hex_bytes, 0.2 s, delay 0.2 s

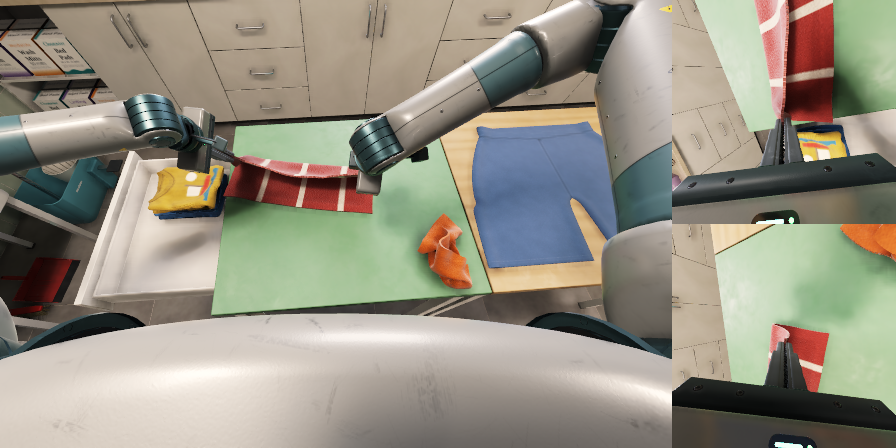R 82 541 417, 7 88 47, -13 48 -87, 3. L -292 547 479, 7 88 47, -12 48 -87, 3. Base. Head 0 63. Camera 1467, 0 89 45, 100 0 0

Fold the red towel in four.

7FE8E084A8967E27F7F978068D08418BA809805F81800800800800800
